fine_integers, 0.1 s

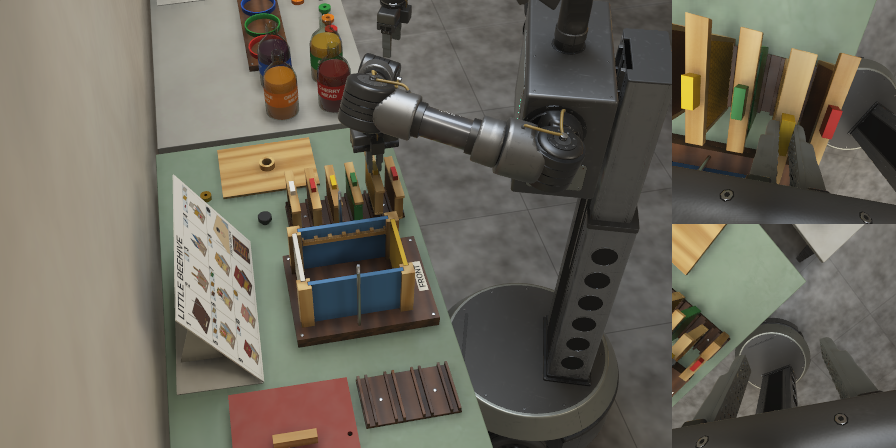R 449 -283 1089, 0 0 -100, -18 -98 0, 70. L 456 -7 918, 0 0 -100, -94 -34 0, 11. Base. Camera 247 1534 2382, 14 -67 -73, -99 -17 -3
44924,-28311,108852,31286,-2789,38,6964,45563,-739,91779,-25693,18068,45,1124,0,0,0

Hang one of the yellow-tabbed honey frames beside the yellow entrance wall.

44871,-28263,108895,31277,-2789,51,6964,44933,2036,96763,-25702,18059,42,31,-3,0,4
